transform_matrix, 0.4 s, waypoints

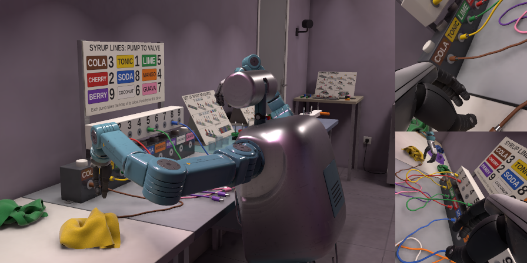R 424 -370 287, 8 18 -98, 58 79 19, 24, tips 15 27 124, 24 67 125, 7 66 125. L 516 362 88, 1 2 -100, -80 60 0, 24, tips 16 -27 124, 24 -67 126, 6 -67 125. Base. Camera -347 1424 520, 44 -88 -18, -89 -45 0
right matrix: -0.809 0.581 0.083 0.424 0.586 0.791 0.176 -0.370 0.036 0.191 -0.981 0.287; gripper: 0.024; thumb: 0.015 0.027 0.124; index: 0.024 0.067 0.125; middle: 0.007 0.066 0.125
left matrix: -0.597 -0.802 0.011 0.516 -0.802 0.597 0.019 0.362 -0.021 0.003 -1.000 0.088; gripper: 0.024; thumb: 0.016 -0.027 0.124; index: 0.024 -0.067 0.126; middle: 0.006 -0.067 0.125
base: 0.000 0.000 0.000

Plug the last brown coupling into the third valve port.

right matrix: -0.809 0.582 0.083 0.424 0.586 0.791 0.175 -0.371 0.036 0.190 -0.981 0.287; gripper: 0.025; middle: 0.007 0.067 0.125
left matrix: -0.439 -0.898 0.010 0.500 -0.898 0.439 -0.019 0.382 0.013 -0.017 -1.000 0.078; thumb: 0.016 -0.028 0.124; index: 0.024 -0.066 0.126
